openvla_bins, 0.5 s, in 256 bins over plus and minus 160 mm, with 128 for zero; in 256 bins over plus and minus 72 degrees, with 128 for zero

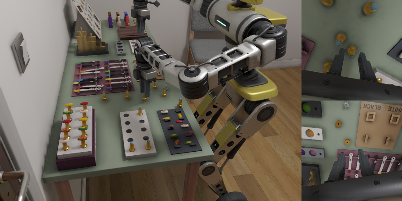R -51 -352 1295, -2 82 57, 49 51 -71, 27. L -25 -36 1085, -1 82 57, 49 50 -72, 30. Base. Camera 636, 1 -82 -57

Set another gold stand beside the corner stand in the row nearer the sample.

128 128 128 128 128 128 63 128 136 133 128 128 128 69 128 128 128
